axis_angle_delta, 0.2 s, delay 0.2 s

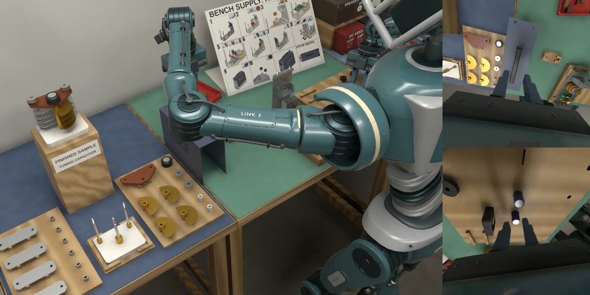R 409 -258 42, -12 34 -93, -94 -34 0, 25. L 502 330 242, 0 0 -100, 0 -100 0, 30. Base. Camera -458 839 1001, 63 -40 -67, -57 -82 -4

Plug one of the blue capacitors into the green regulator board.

right position: 0.0 0.0 -1.1; gripper: 2.5
left position: 0.0 0.0 0.0
